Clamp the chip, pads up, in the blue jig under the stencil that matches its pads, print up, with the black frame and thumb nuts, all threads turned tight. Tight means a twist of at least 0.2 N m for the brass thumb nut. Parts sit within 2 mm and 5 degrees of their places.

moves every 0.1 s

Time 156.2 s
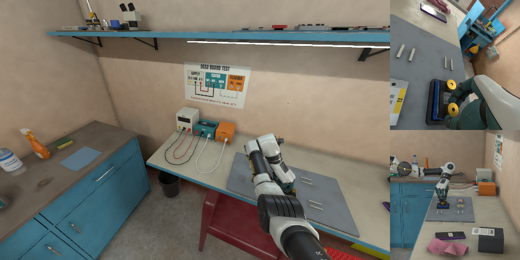C535 R598650356500600500565500424021t516528624i524564625m507564625r490542556l478542551e554603298

R498499499500458500500i500503500
R498499498500452500500
R499498499501448500500i500502500m500501500r500499502l500499502
R499498499501446500500t499500500r500499503l500499503
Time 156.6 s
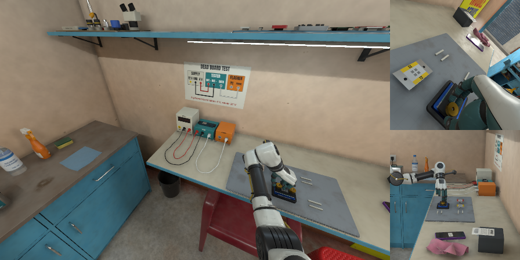C535 R598650356499600500597500477026t516526624i524567625m507567625r490542556l478542551e553620284

R499498499500446499500m500501500r500499507l501498506
R499499499500445499500t499500500l500500504
R499499499500445500500r500500504l500500502
R499498499500446501500r500500502l500500502
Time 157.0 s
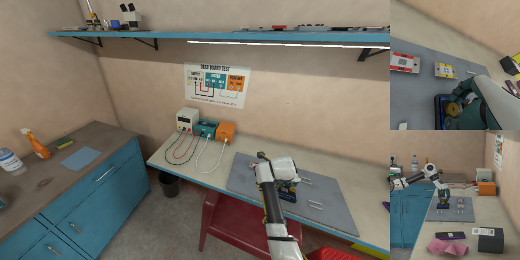C535 R598650356500600499578500563028t515526624i524568625m507568625r490540563l478540556e561629268

R499498499501446501500r500500502
R499498499501445501500r500500502
R498498499500445501500l500500501
R498498499500446501500l500500501
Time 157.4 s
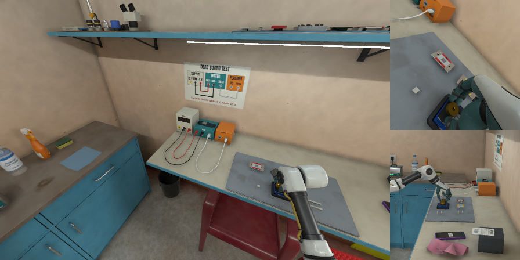C534 R597650356501600499509501600028t515525624i524568625m507568625r490540565l478540558e580626258

R499498500500448501500
R500498500500449502500
R500498500500450502500l501499501
R500498499500449501500
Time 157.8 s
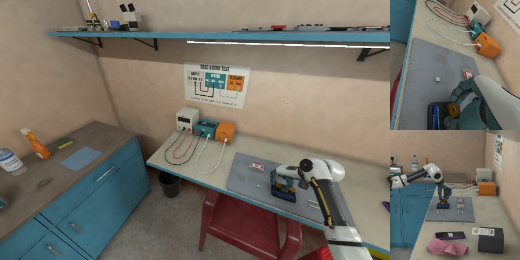C534 R597650356501600500438501578028t515525624i524568625m507568625r490540566l478540559e590616265

R500498499500450501500
R499497499500455501500
R498497499499463501500
R498497499499467500500
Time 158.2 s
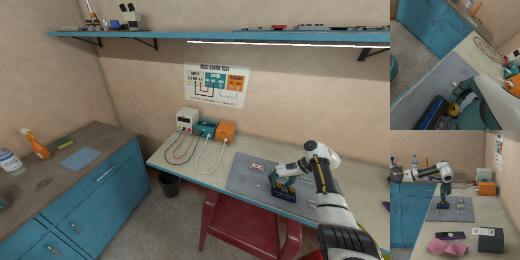C535 R597650356500600500405500530028t515525624i524568625m507568625r490540566l479539560e585604284

R498496499500473500500
R498496498500486500500
hold
hold
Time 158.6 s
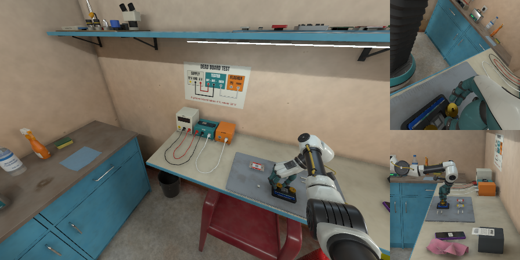C535 R597650356499600500400499500028t515525624i524568625m507568625r490540566l479539560e582596292

R499498498500500499500
hold
hold
hold
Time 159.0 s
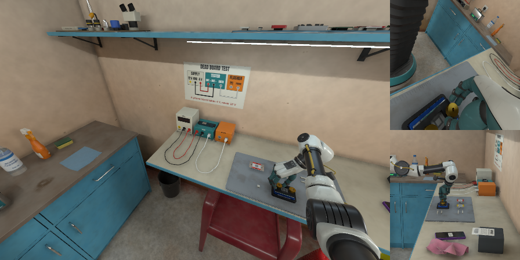C535 R597650356500600500400500500028t515525624i524568625m507568625r490540566l479539560e582596292

Rt500505500i500495500m500496500
Rm500495500
R499498498500501500500t500505500i500495500
R498498498500504500500t500502499i499500500m499500500
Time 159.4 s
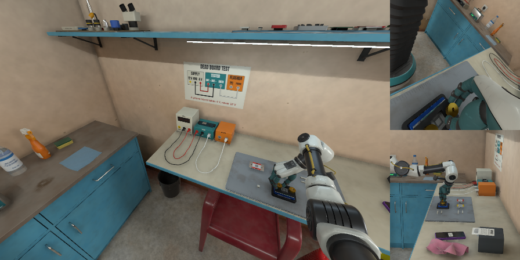C535 R597650356500600500400500501021t515528625i524564626m507565625r490540566l479539560e582597292

R499499499500515500500t501508498i499498499m500498499r500500499l500500499
R499499499500526500500t501513496i499496498m500496498r500500497l500500497
R499498498500532500500t502514496i499494498m500495498l501500497
R498498498501539500500t502514497i499493499m500494498r500500497
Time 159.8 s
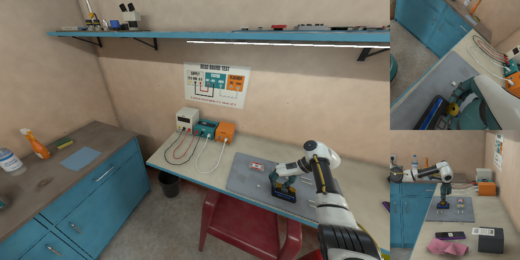C535 R598650356501600499408501539019t514530624i523564625m506564625r490540563l479539557e586606281

R498498498501547500500t503513497r500500497l501501497
R497498499501550500500i499493498
R498498499500551501500r500500497l500500498
R498498500500551501500i499494498r500500497l500500498
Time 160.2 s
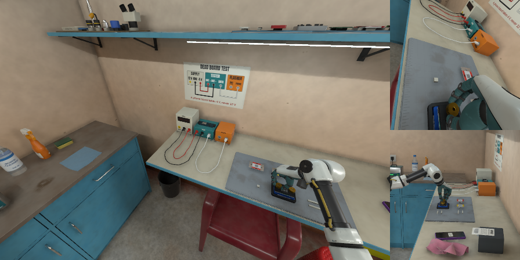C534 R597650356500600499450501586018t513530624i524563625m507564625r491540560l479540554e590618262

R498498500500551500500
R498498500500553499500
R499498500500554499500t505513496r499501498l500501499
R499498500500555499500
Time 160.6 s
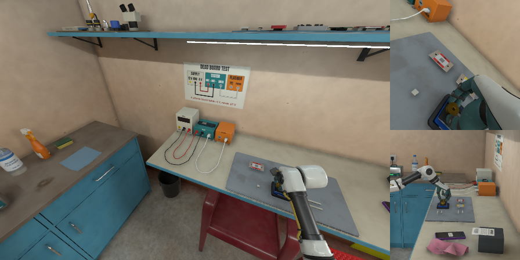C534 R597650356499600500523500597018t513530624i524563625m507564625r490540558l479540552e577627259

R499498500499556499500
R499498500499556499500r500502499l500501499
R499498500499555498500
R499498500499556498500
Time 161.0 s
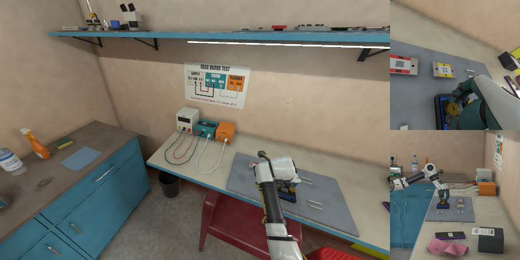C534 R598650356499600501591501541018t515530624i524564625m507564625r490542556l478542551e559628270

R499498500498556499500
R500498500498555500500
R500498500499555500500
R499497499499553499500
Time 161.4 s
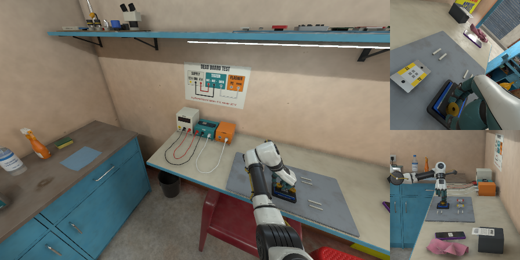C535 R598650357499600502593501462018t514530624i524563625m507563625r490542556l478542551e553617287

R499497499498547499500
R499497499498543500500
R499497498499531500500
R499497498499514500500
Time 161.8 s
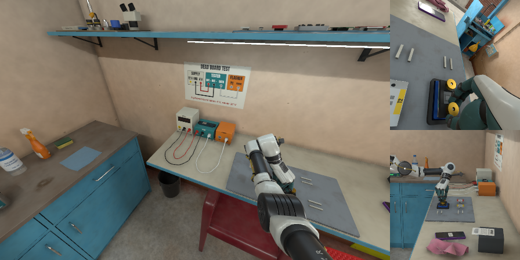C535 R598650356500600501561500421018t514530624i524563625m507564625r490542556l478542551e555600300

hold
hold
R499497498t504513497m499495498
R499497498500497500500t502506499i500497499m500498499
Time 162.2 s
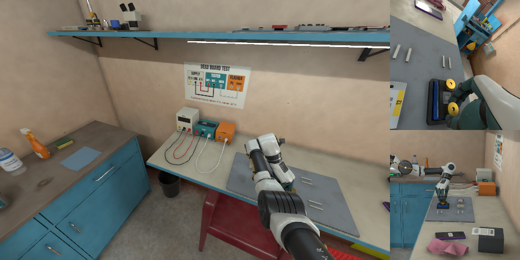C535 R598650356500600500561500421018t515530624i524563625m506563625r490542556l478542551e555599301

R499497498500492500500t499500500i500501500m500501500
R499497498500478500500t499498500i500502500m501503500
R499498499500465500500t499497499i500503500m500504500
R498499499500455500500
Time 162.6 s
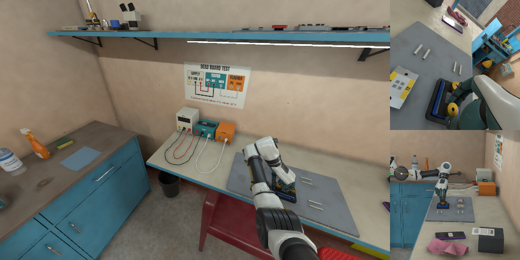C535 R598650356499600500586500449025t514527624i524566625m507567625r490542556l478542551e553609294

R499498499500450500500t500499500i500502500
R499498498500446500500r500500503l500499501
R499498499501445500500i500501500r500499504l501498505
R499499499501446500500i500501500r500497504l500499504
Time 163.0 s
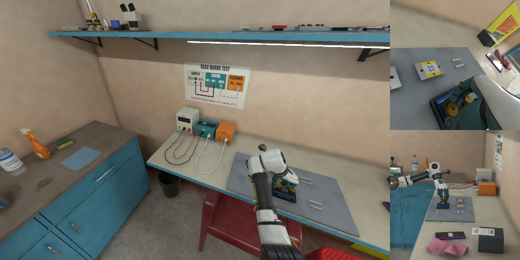C535 R598650356499600500599501515027t514526624i524567625m506568625r490542559l478540553e554624278

R499499499501445499500m500501500r500498505l500499503
R499498499500445500500r500499505l500500502
R498498500500445500500
R499498500501445501500r500500502l500500502
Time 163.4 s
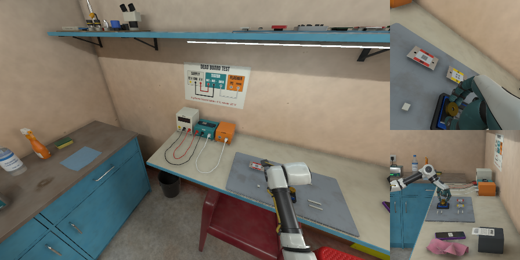C534 R597650357501600499549500587027t514526624i524568625m506569625r490540565l478540557e567629263

R499498499501446501500r500500502
R499498499500446501500l500500502
R498498499500448501500
R499497500500448501500
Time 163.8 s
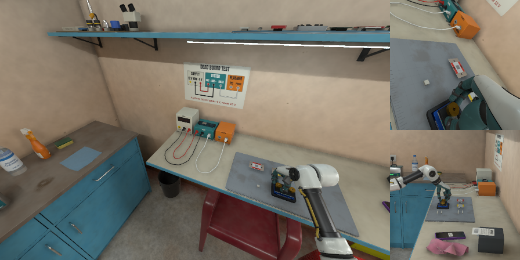C534 R597650356502600500472501596027t514526624i524568625m506569625r490540566l478540559e585623259

R499498500500450502500
R500498500500450502500l501499501
R500498499500449501500
R499497499500450501500
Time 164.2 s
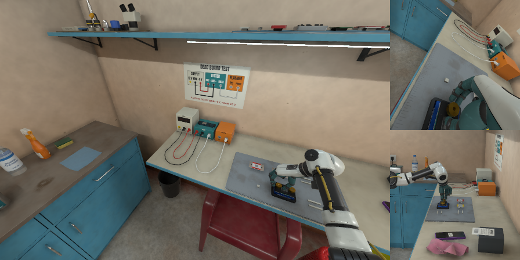C534 R597650356501600500414501552027t514526624i524568625m506569625r490540566l479539560e589612271

R498497499500458501500
R499497499499465500500
R499497499499468500500
R498496498500478500500
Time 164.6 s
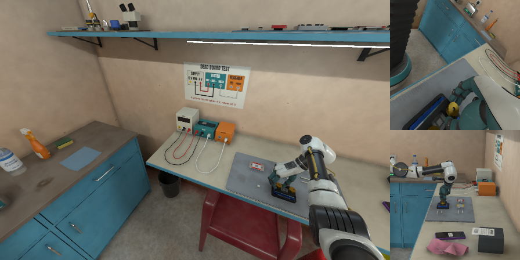C535 R597650356499600500400499503027t514526624i524568625m506569625r490540566l479539560e583599290

R497496498
hold
hold
R499498498t501503500i500497500m500497500
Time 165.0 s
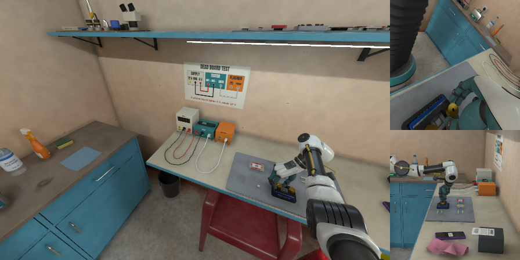C535 R597650356500600500400500500027t514526624i524568625m506569625r490540566l479539560e582596292

Rt501505500i500496500m500496500
R499498499500501500500i500496500m500496500
R499498499500504500500t500499500i500496500m500496500
R499498498500515499500t500504499i500499500m500499500r500500499l500500499
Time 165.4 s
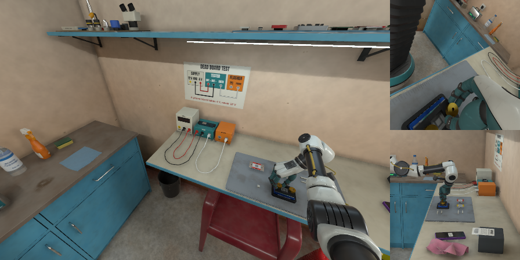C535 R597650356500600500400500505021t515527625i524563625m506564625r490540566l479539560e582597292

R499499498500526499500t501510497i499497499m500498499r500500497l500500498
R499499498500532500500t501515496i499496498m500496498l501500497
R499498498500539500500i499495498r500500497
R498498499501547500500t502513497i499494499m499494498r500500497l501501497
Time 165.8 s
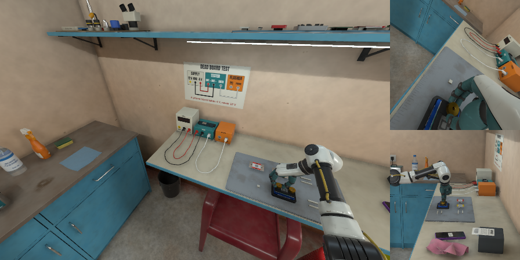C535 R598650356501600499416501554018t514531624i524564625m507565625r490540563l479539557e588609276

R497498499501551500500m499493498r500500497
R498498499501551500500r500500497l500500498
R498498500501551500500i499494498r500500497l500500498
R498498500501551500500
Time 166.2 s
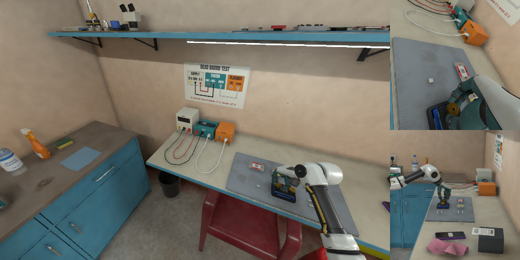C534 R597650356500600500475500597018t514531624i524563625m506564625r491540559l479539554e588620260

R499498500500552500500r500501497l500501498
R499499500500554500500
R499498500500555499500
R499498500499555499500r499501499l500501499
